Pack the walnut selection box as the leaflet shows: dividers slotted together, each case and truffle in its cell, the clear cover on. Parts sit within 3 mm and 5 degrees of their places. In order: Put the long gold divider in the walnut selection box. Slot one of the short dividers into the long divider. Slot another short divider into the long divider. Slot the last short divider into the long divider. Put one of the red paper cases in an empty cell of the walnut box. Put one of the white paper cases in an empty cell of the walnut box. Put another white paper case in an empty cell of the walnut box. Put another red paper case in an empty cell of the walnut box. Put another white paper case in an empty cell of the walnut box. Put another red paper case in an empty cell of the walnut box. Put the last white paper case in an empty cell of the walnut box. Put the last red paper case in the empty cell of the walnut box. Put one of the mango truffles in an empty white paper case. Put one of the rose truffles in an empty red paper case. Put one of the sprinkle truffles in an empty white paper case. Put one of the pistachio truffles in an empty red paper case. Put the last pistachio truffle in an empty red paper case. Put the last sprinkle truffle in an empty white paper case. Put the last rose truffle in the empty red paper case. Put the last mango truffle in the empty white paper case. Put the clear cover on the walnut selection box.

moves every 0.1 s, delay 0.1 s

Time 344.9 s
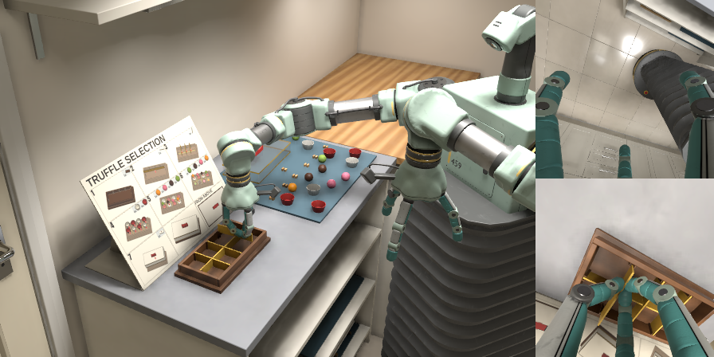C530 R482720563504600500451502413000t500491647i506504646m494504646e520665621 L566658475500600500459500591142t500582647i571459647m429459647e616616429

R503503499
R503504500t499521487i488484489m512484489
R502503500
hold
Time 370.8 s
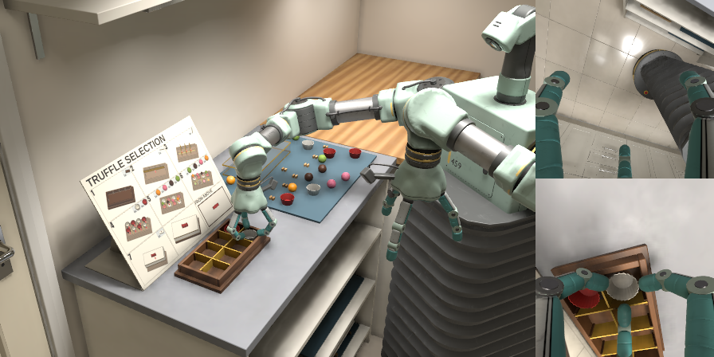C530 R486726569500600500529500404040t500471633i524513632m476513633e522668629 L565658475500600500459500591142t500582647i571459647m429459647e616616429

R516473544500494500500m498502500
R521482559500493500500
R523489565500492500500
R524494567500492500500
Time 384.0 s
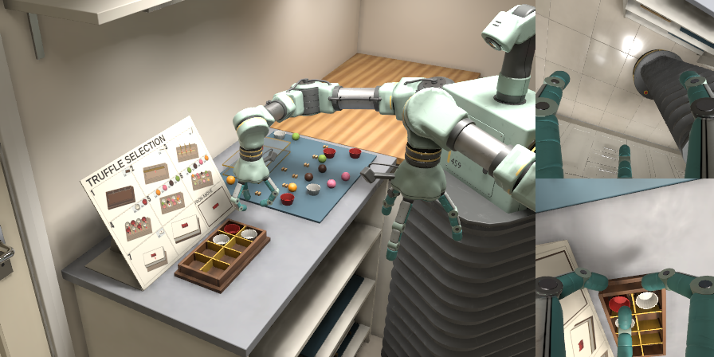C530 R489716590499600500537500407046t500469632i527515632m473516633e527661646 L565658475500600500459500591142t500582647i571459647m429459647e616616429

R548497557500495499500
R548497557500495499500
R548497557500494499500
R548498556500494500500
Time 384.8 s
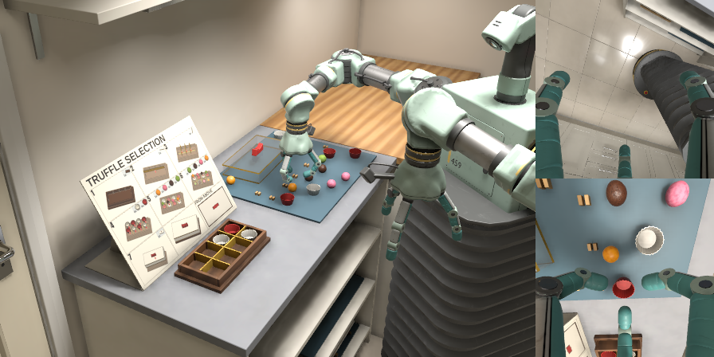C530 R519715628499600500549500413046t500469632i527515632m473516633e559650683 L565658475500600500459500591142t500582647i571459647m429459647e615616429

R548498556500494499500
R548498556500494500500e567462520
R548498556500494500500
R548498555500495500500
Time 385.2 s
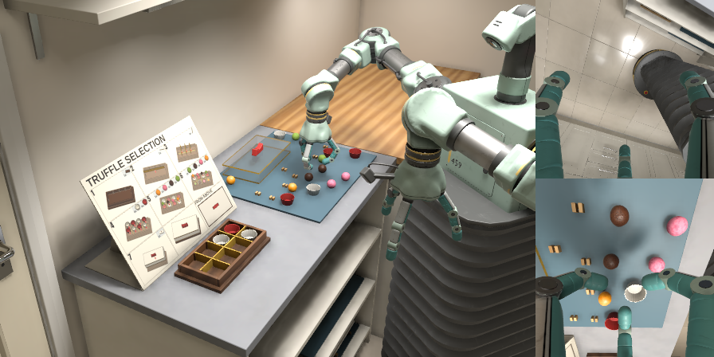C530 R535715647500600500554500416046t500469632i527515632m473516633e581637693 L565658475500600500459500591142t500582647i571459647m429459647e615616429

R548499556500495500500
R548499556500495500500
R547499556500495500500e562475495
R547499556500495500500e558480492
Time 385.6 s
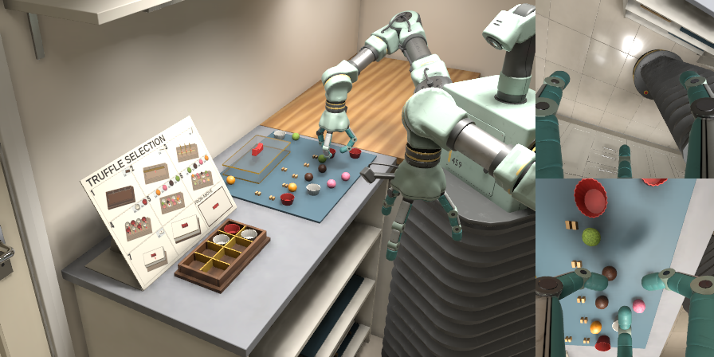C530 R550715666500600500559500420046t500469632i527515632m473516633e604625695 L565658475500600500459500591142t500582647i571459647m429459647e615616429

R546501555500495500500e553484491
R545502553501495500500e546487490
R539506545501495500500
R531509536501496500500
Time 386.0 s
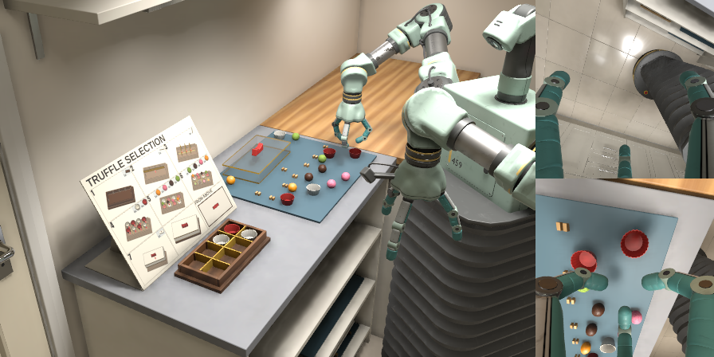C530 R565716684500600500564500423046t500469632i527515632m473516633e622619692 L565658475500600500459500591142t500582647i571459647m429459647e615616429

R519508522
R510504511
hold
hold
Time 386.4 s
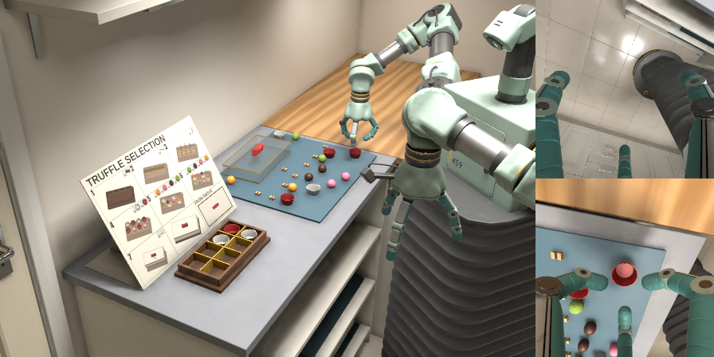C530 R571718691500600500566500425046t500469632i527515632m473516633e629619691 L565658475500600500459500591142t500582647i571459647m429459647e615616429

hold
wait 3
R501498498
hold
hold
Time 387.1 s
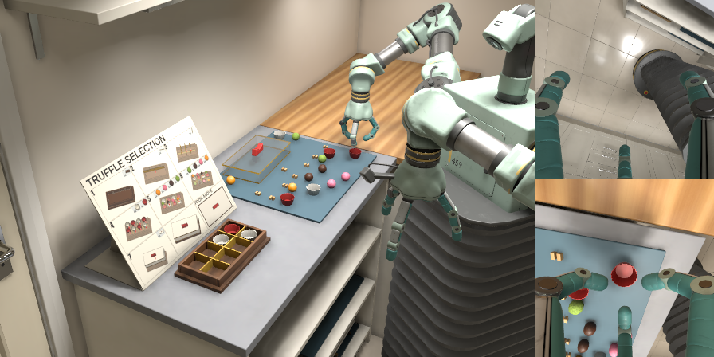C530 R571718691500600500566500425046t500469632i527515632m473516633e629619691 L565658475500600500459500591142t500582647i571459647m429459647e615616429

hold
hold
R502505500500494500500
R502511500500488500500
R502518500500486500500
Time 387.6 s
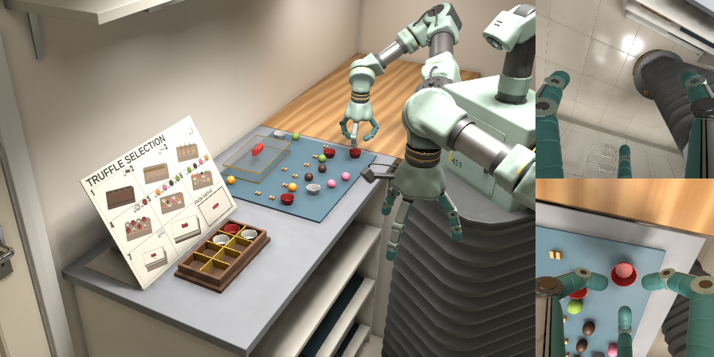C530 R571719691500600500568500427046t500469632i527515632m473516633e628619691 L565658475500600500459500591142t500582647i571459647m429459647e615616429

R501521500500487500500
R501520500500491500500
R501517499
R501510499
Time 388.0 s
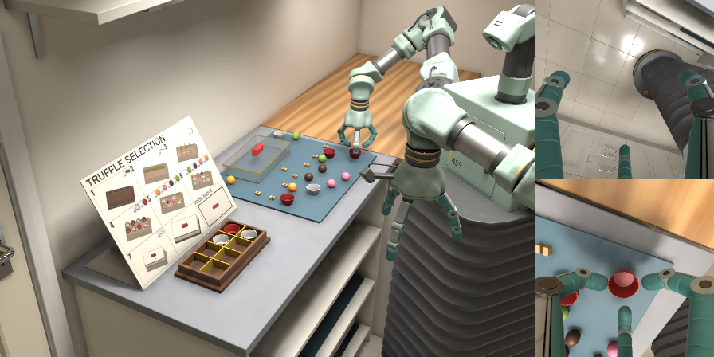C530 R571726691500600500578500437046t500469632i527515632m473516633e625621692 L565658475500600500459500591142t500582647i571459647m429459647e615616429

hold
hold
Rt500502500i496499500m504498499
Rt500503500i496498500m505497499
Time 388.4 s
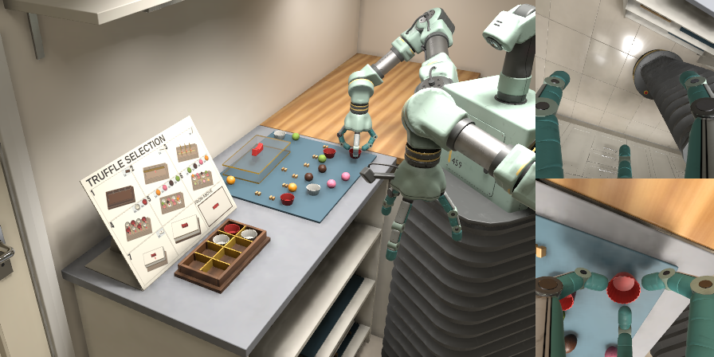C530 R571728691500600500578500438046t500469632i527515632m473516633e624623693 L565658475500600500459500591142t500582647i571459647m429459647e615616429

Ri496498500
Rt500506500i496498500m504497500
Ri496498500m504498500
Rt500504500i496498500m504498500
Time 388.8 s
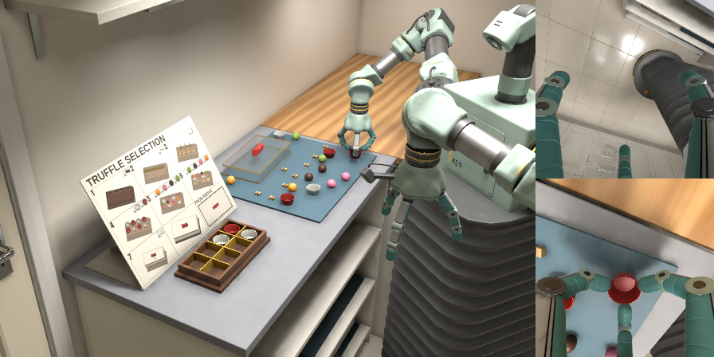C530 R571728691500600500578500438035t500474633i522513632m478513632e624623693 L565658475500600500459500591142t500582647i571459647m429459647e615616429

Rt500500499i499499499m502499499
R502500499t500502498i496497497m505497497
hold
hold
R501499500m504498498
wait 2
R501492500
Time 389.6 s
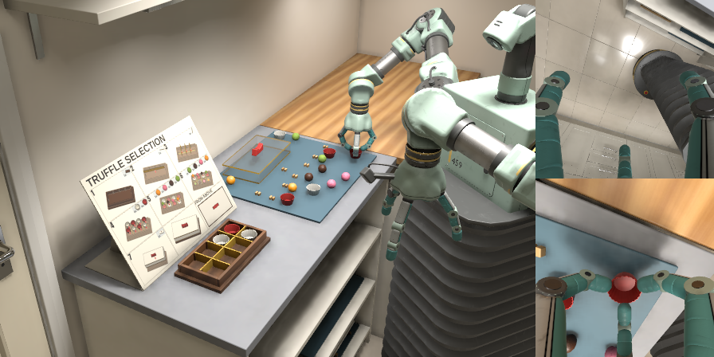C530 R571728691500600500578500438034t500474633i522512632m479512632e624623693 L565658475500600500459500591142t500582647i571459647m429459647e615616429

R501485500
R502474500e510487494
R501468499e512485493
R502474499
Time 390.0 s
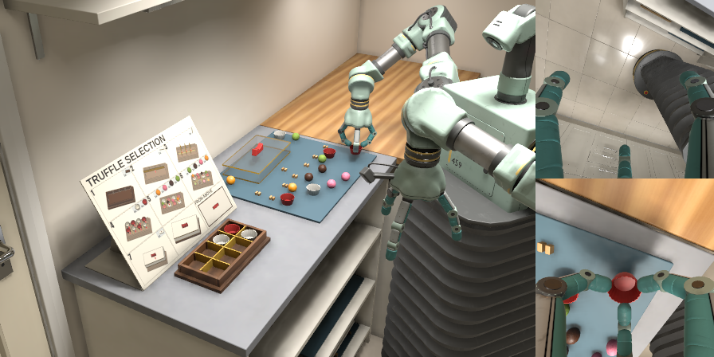C530 R571723691500600500578500438034t500474633i522512632m479512632e625621692 L565658475500600500459500591142t500582647i571459647m429459647e615616429

hold
hold
R500498500
hold
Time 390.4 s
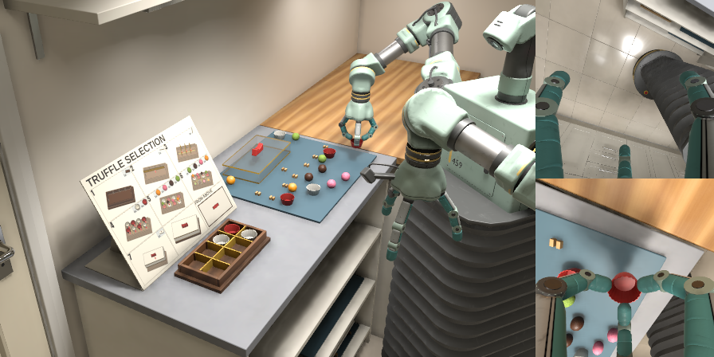C530 R571718691500600500578500438034t500474633i522512632m479512632e628618691 L566658475500600500459500591142t500582647i571459647m429459647e615616429

hold
R494493489500501501500
R486488476500503501500
R475487460500505500500
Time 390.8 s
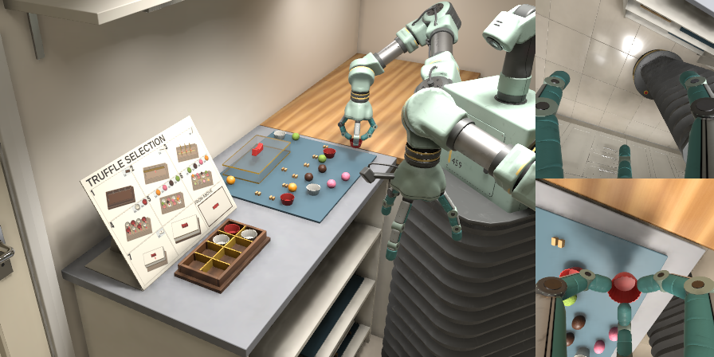C530 R570718690500600500578500437034t500474633i522512632m479512632e628618691 L565658475500600500459500591142t500582647i571459647m429459647e615616429

R467490449500507500500
R462493443500507500500
R460495441500508500500e450519511
R461496441500508500500
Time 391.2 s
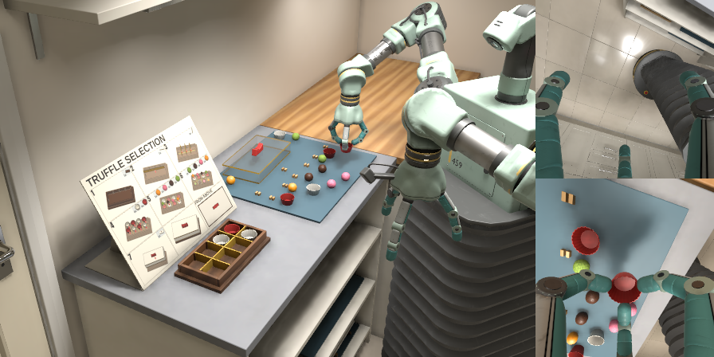C530 R559715673500600500573500432034t500474633i522512632m479512632e618618693 L565658475500600500459500591142t500582647i571459647m429459647e615616429

R461497441499508500500
R461497440499508500500
R461497440500507500500
R460497439500507501500
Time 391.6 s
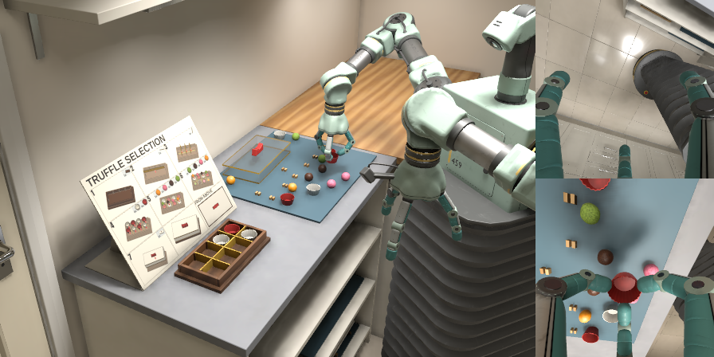C530 R546714654501600500566500425034t500474633i522512632m479512632e599626695 L565658475500600500459500591142t500582647i571459647m429459647e615616429

R460497440500508501500
R461497440499508501500
R461497440499508500500
R461497440500508500500
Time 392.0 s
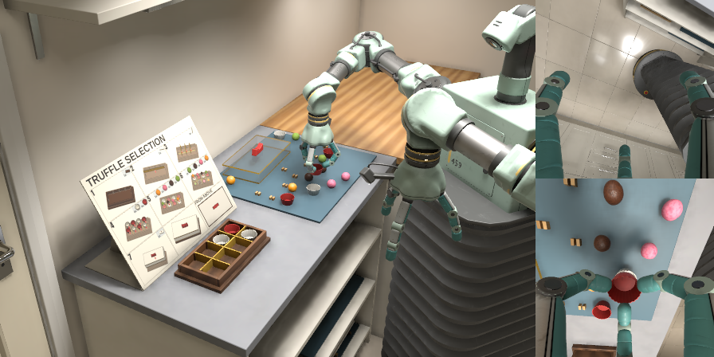C530 R532713634500600500560500420034t500474633i522512632m479512632e575639691 L565658475500600500459500591142t500582647i571459647m429459647e615616429

R460497440500508500500
R461498440500508500500e436537453
R461498440500507501500
R461498440500507501500
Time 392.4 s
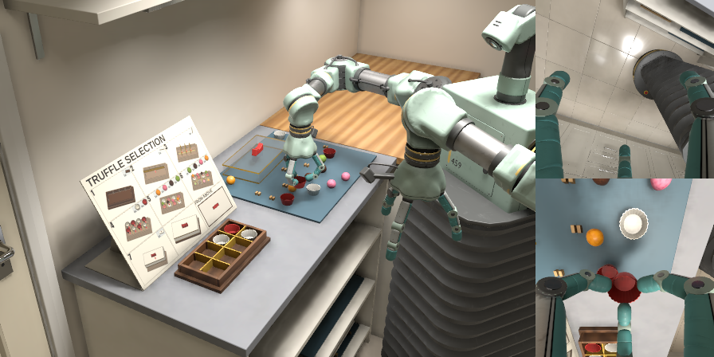C530 R519713614501600500552500415034t500474633i522512632m479512632e553654679 L565658475500600500459500591142t500582647i571459647m429459647e615616429

R461498440500507501500
R461498440500508500500
R461498440500508500500
R460498440500508501500
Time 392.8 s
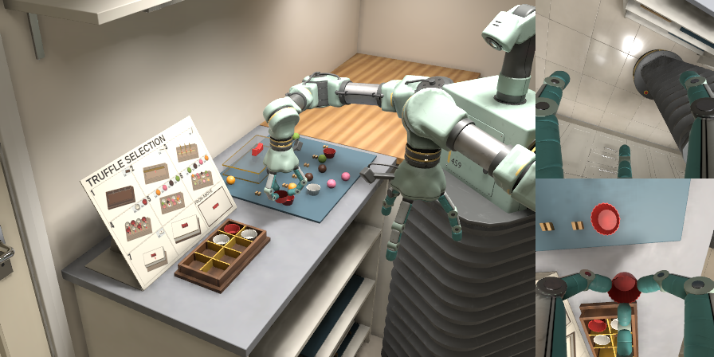C530 R505713595501600500544500410034t500474633i522512632m479512632e536661661 L565658475500600500459500591142t500582647i571459647m429459647e615616429

R460499440500507501500
R461499441500507501500
R461500441500507501500
R462504442500508501500
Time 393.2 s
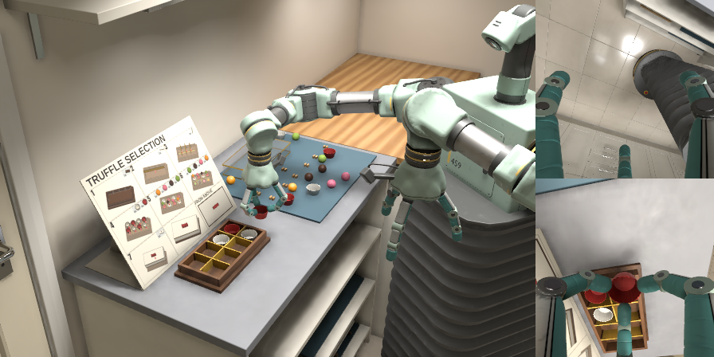C530 R491713575501600500537500407034t500474633i522512632m479512632e525663640 L565658475500600500459500591142t500582647i571459647m429459647e615616429

R464509446500507501500
R474520460500506501500e491504448
R485527476
R494529490
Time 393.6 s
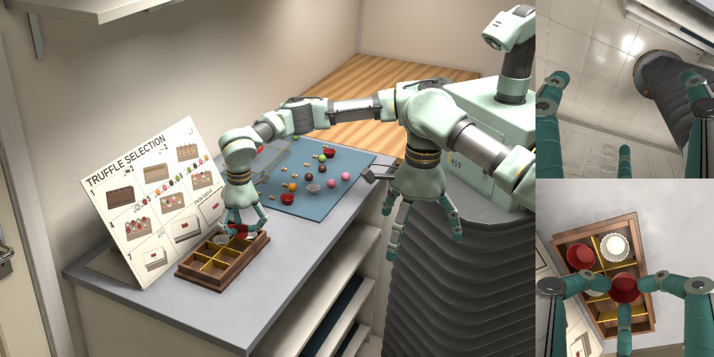C530 R480717558501600501529500404034t500474633i522512632m479512632e519663618 L565658475500600500459500591142t500582647i571459647m429459647e616616429

R499526498499501501500
R500516501
hold
hold
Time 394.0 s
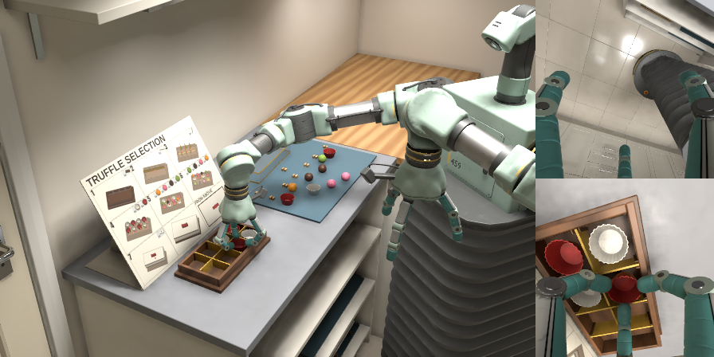C530 R479726556500600500528500404034t500474633i522512632m479512632e519667615 L566658475500600500459500591142t500582647i571459647m429459647e616616429

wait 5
R501499501
hold
hold
R502499501
Rt500502499i497499499
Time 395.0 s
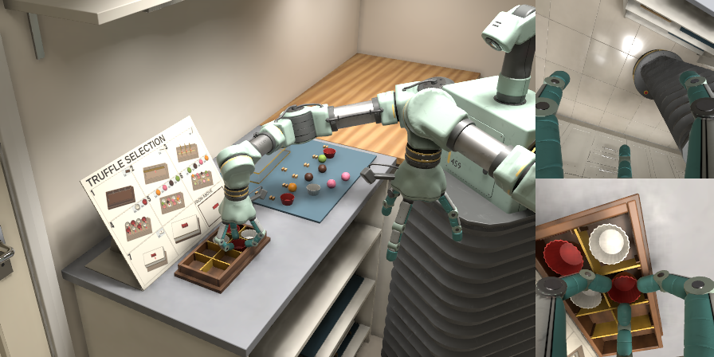C530 R479726557500600500528500404034t500474633i522512632m479512632e519668615 L566658475500600500459500591142t500582647i571459647m429459647e616616429

R502499501t500501500i499499500m501500500
Rt500499500i501500500m499500500
Rt500497500i502501500m498501500
hold
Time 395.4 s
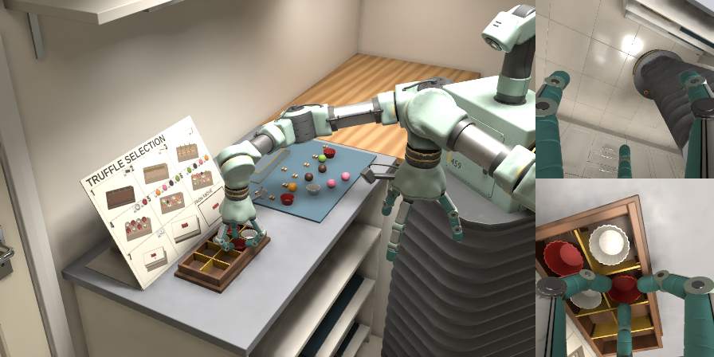C530 R479726557500600500528500404034t500474633i522512632m478512632e520668615 L566658475500600500459500591142t500582647i571459647m429459647e616616429

Rt500499500
hold
Ri501501500m499501500
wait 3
R502485504
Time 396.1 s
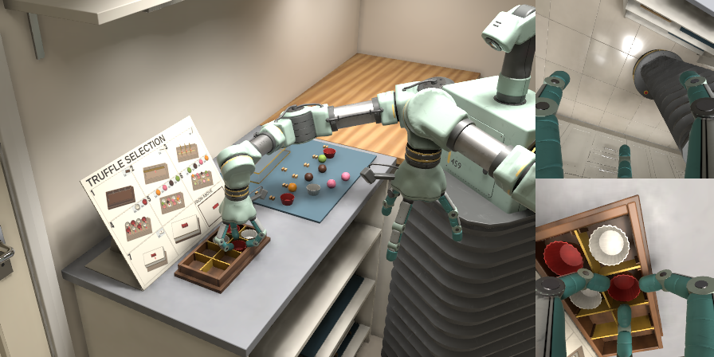C530 R479726557500600500528500404039t500472633i524514632m477513632e520668615 L566658475500600500459500591142t500582647i571459647m429459647e616616429

R504473510500499500500t500497500i503502500m496502501
R508468528500497500500
R514474546500495500500m497502500
R518483561500494500500m499501500
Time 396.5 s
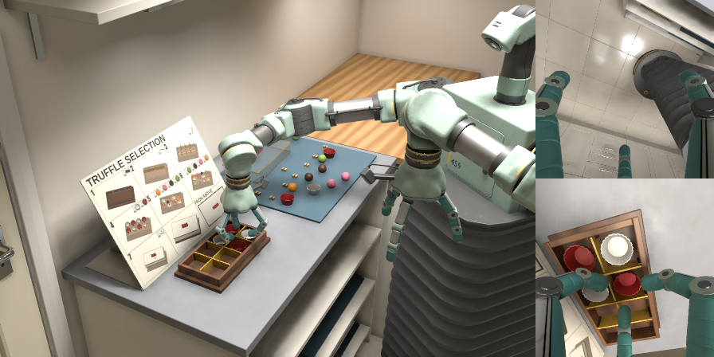C530 R480719562500600500530500405044t500469633i526515632m474515633e519664619 L565658475500600500459500591142t500582647i571459647m429459647e616616429

R520490568500494500500
R520494570500494500500
R519496569500494499500
R519497569501494499500
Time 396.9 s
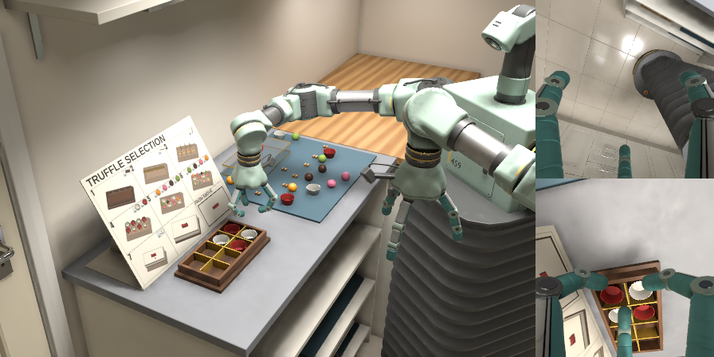C530 R486716584499600500536500407046t500469633i527515632m473515633e524661640 L566658475500600500459500591142t500582647i571459647m429459647e616616429

R518497569501494499500
R517497569500494500500
R517497569500494500500
R517497569500494500500
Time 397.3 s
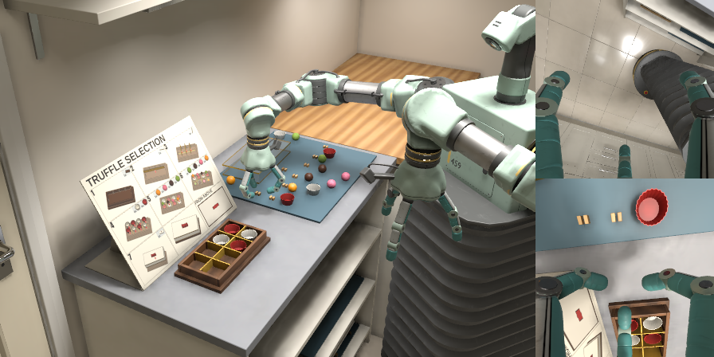C530 R492715606500600500543500410046t500469633i527515632m473515633e535659659 L565658475500600500459500591142t500582647i571459647m429459647e616616429

R516497570500494500500
R515498570500494500500
R514498570500493500500
R514498569501493500500
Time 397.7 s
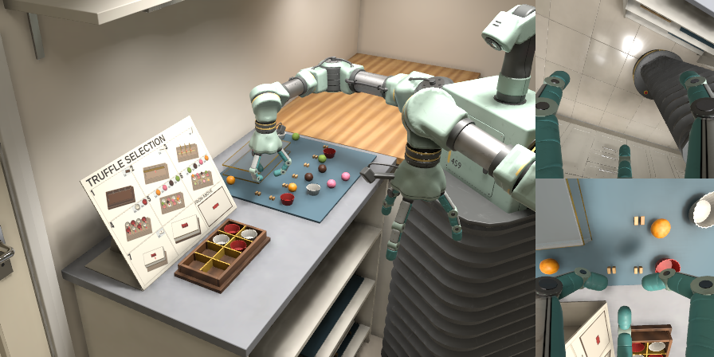C530 R496715630500600500549500413046t500469633i527515632m473515633e548654675 L565658475500600500459500591142t500582647i571459647m429459647e615616429

R514497570501494500500
R513497570501494500500
R513498570500494500500
R512498570500494500500
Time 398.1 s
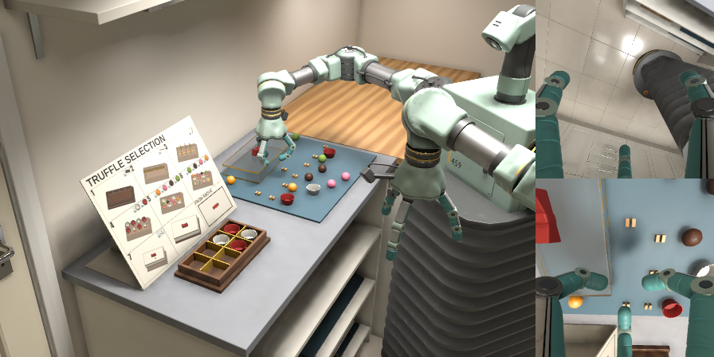C530 R500715653500600500555500417046t500469633i527515632m473515633e561648685 L565658475500600500459500591142t500582647i571459647m429459647e615616429

R511498570500494500500
R511498571500494500500
R510499571501494501500
R510499571501494501500
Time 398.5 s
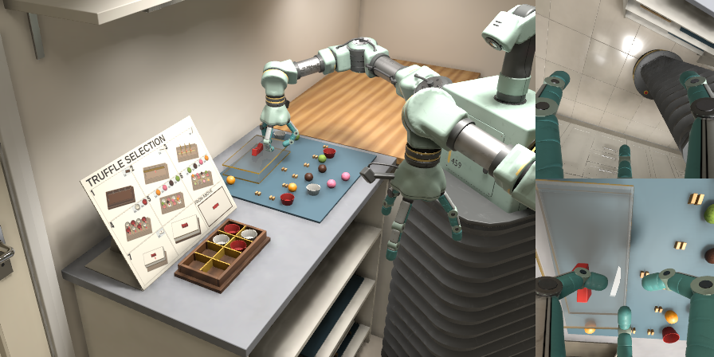C530 R504715677501600499561499421046t500469633i527515632m473515633e571643690 L565658475500600500459500591142t500582647i571459647m429459647e615616429

R509499570501494501500
R509499570500494500500
R508499571500494500500
R507500569501494500500
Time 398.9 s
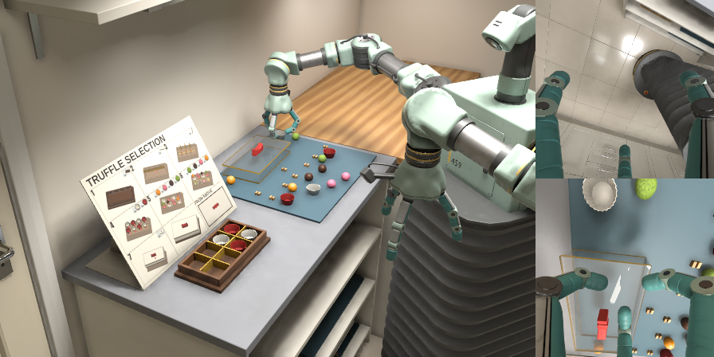C530 R506715700500600499566499425046t500469633i527515632m473515633e575641691 L565658475500600500459500591142t500582647i571459647m429459647e615616429

R507502566501494501500
R505506556501495501500
R505509544501496501500
R504507526501497500500
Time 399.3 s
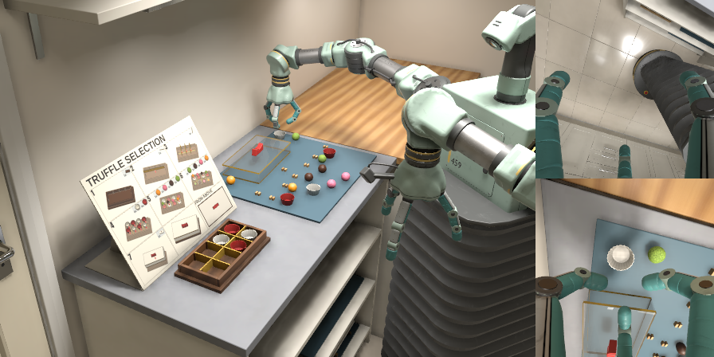C530 R507717721500600499571499430046t500469633i527515632m473515633e570644689 L565658475500600500459500591142t500582647i571459647m429459647e616616429

R503503513
hold
hold
hold
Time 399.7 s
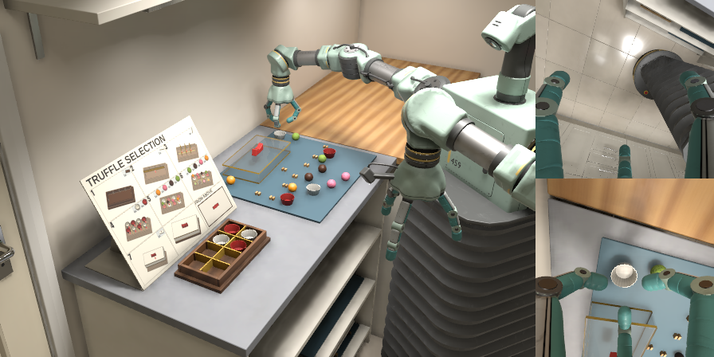C530 R508718726500600500572500431046t500469633i527515632m473515633e566647687 L565658475500600500459500591142t500582647i571459647m429459647e616616429

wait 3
R501499498
hold
R502498498
R502498498
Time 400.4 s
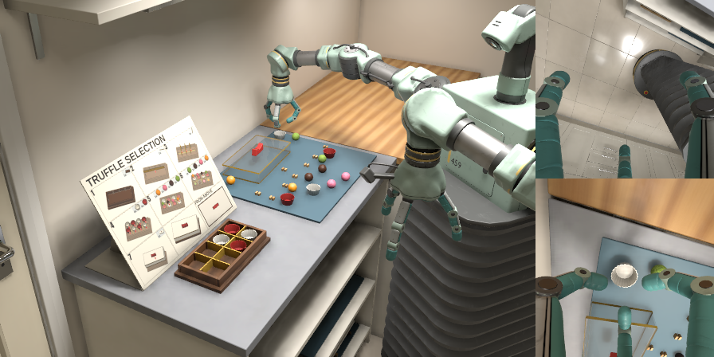C530 R508719726500600500572500431046t500469633i527515632m473515633e565647687 L565658475500600500459500591142t500582647i571459647m429459647e616616429

hold
hold
hold
R502510499500496500500
R502521499500492500500
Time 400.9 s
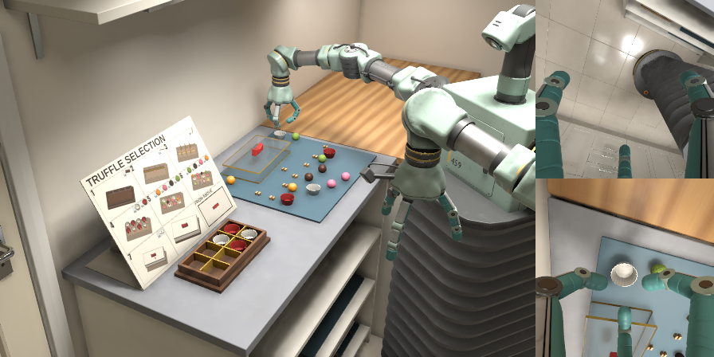C530 R508718726500600500572500431046t500469633i527515632m473515633e566647687 L565658475500600500459500591142t500582647i571459647m429459647e616616429

R502528499500492500500
R501525499500494501500
R501516499
hold
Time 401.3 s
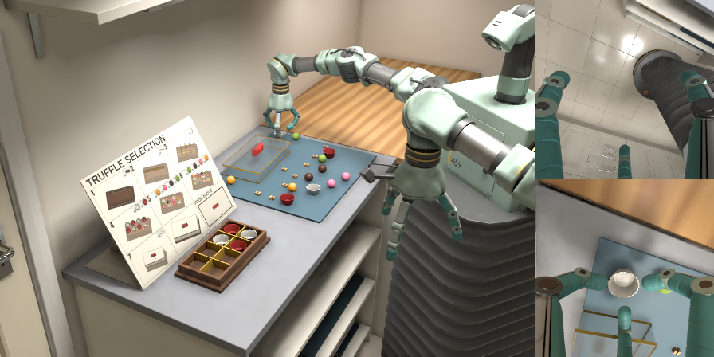C530 R508726726500600500578500437046t500469633i527515632m473515633e564650686 L565658475500600500459500591142t500582647i571459647m429459647e616616429

hold
Rt500503500i497498501m504498500
Ri496498501
Rt500503500i496498500m504498500
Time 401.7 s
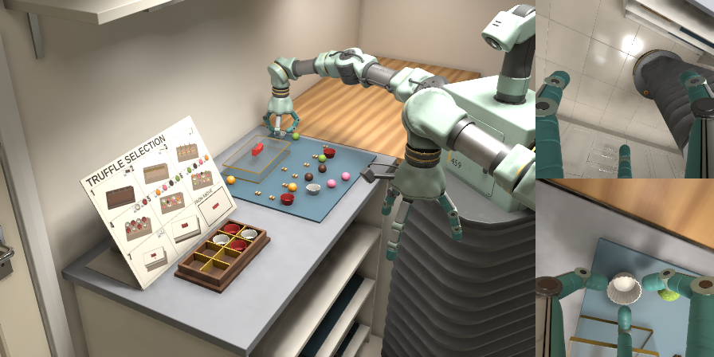C530 R508728726500600500578500438045t500470633i527515632m474515633e563651686 L565658475500600500459500591142t500582647i571459647m429459647e616616429

Rt500506500i495497500m504498500
Ri495497500m504498500
Rt500504500m504497500
R502499499t500500499i498499499m502498499
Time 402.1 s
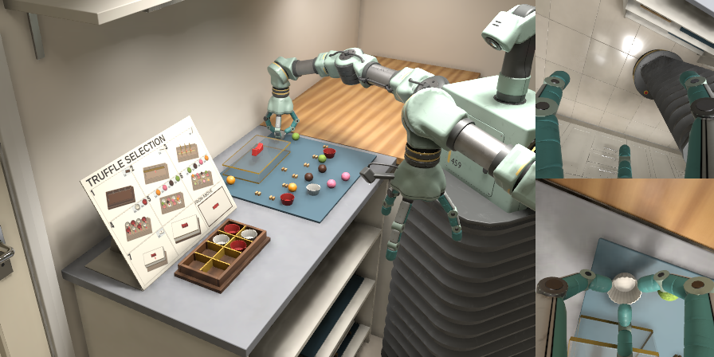C530 R508728726500600500578500438035t500475633i522513633m478513633e563651686 L565658475500600500459500591142t500582647i571459647m429459647e616616429

Rt500502498i495497497m505497497
hold
Ri496498497
hold
hold
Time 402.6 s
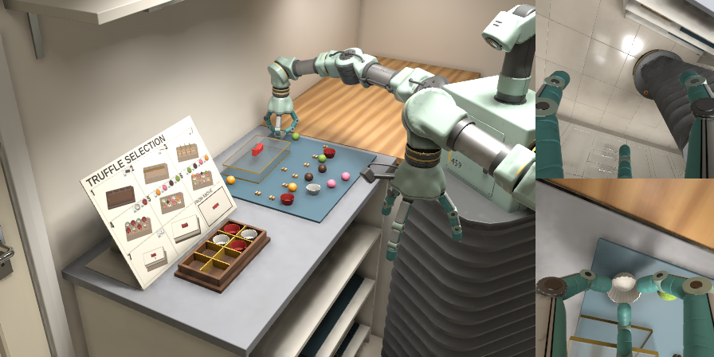C530 R508728726500600500578500438033t500474633i521512632m479512632e563651686 L565658475500600500459500591142t500582647i571459647m429459647e615616429

R502492499m504499498
R502484499
R502473499
R502468499
R502474499
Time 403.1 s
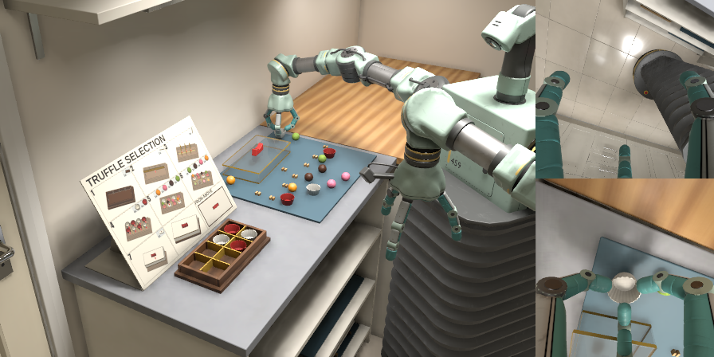C530 R508725726500600500578500438033t500474632i521512632m479512632e565649687 L565658475500600500459500591142t500582647i571459647m429459647e616616429

R502484499
hold
hold
Ri497497499
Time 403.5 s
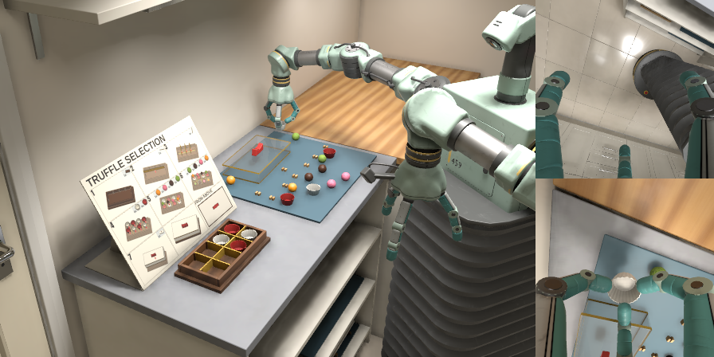C530 R508718726500600500578500438033t500474632i521512632m479512632e566647688 L566658475500600500459500591142t500582647i571459647m429459647e616616429

hold
R501496492
R500491480
R498488463
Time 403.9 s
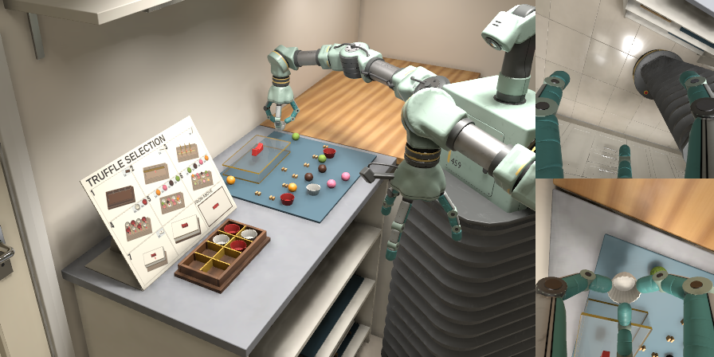C530 R508718725500600500578500438033t500474632i521512632m479512632e567647688 L565658475500600500459500591142t500582647i571459647m429459647e616616429

R496487447500501500500
R495490435
R494493430
R494495428500501500500
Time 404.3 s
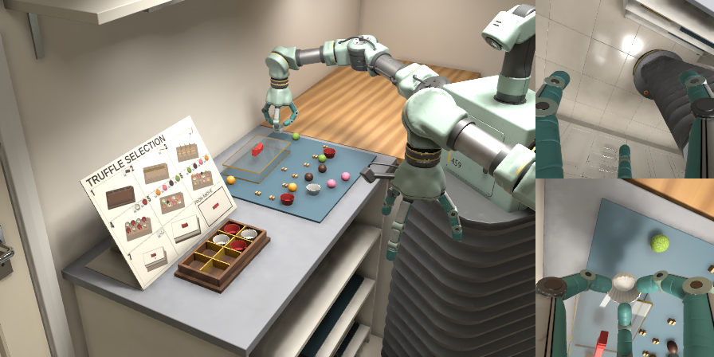C530 R506715711500600500578500437033t500474632i521512633m479512632e573641690 L566658475500600500459500591142t500582647i571459647m429459647e616616429

R493496428
R493497429499501500500
R493497429499501500500
R492497429
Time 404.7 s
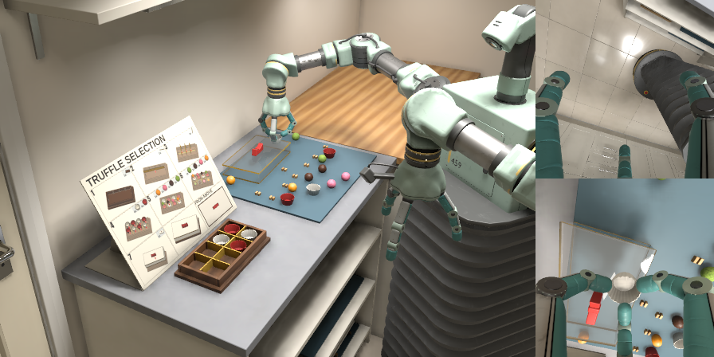C530 R504714687500600501577501436033t500474632i521512633m479512632e573640690 L565658475500600500459500591142t500582647i571459647m429459647e615616429

R491497428499501500500
R490496429
R490496429500501500500
R489497429500501500500
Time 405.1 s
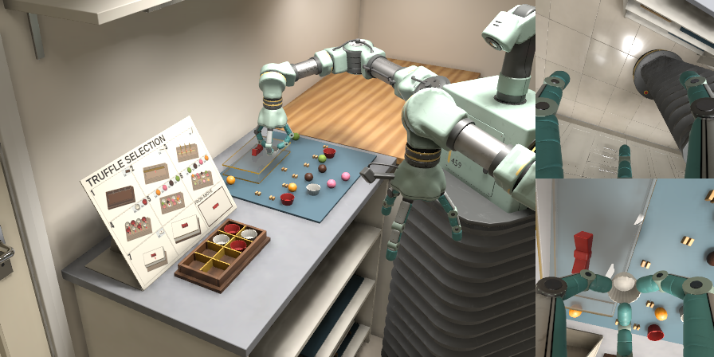C530 R500714664500600500576500436033t500474632i521512633m479512632e566645688 L565658475500600500459500591142t500582647i571459647m429459647e615616429

R489497429
R488497429499501500500e460522471
R488497430
R488498430500501500500
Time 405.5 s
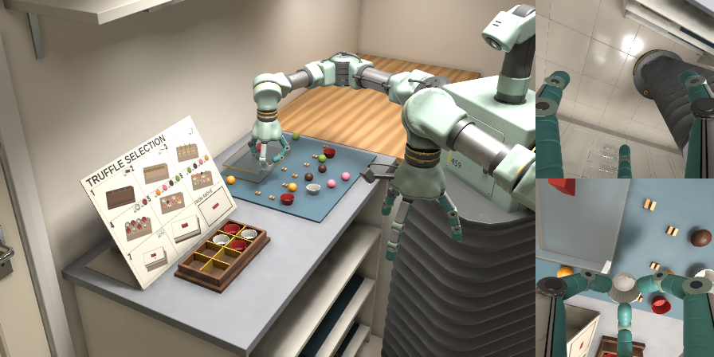C530 R496713640500600500576500435033t500474632i521512633m479512632e555653680 L565658475500600500459500591142t500582647i571459647m429459647e615616429

R487498430500501500500
R487498430
R486498430500501500500
R486498430
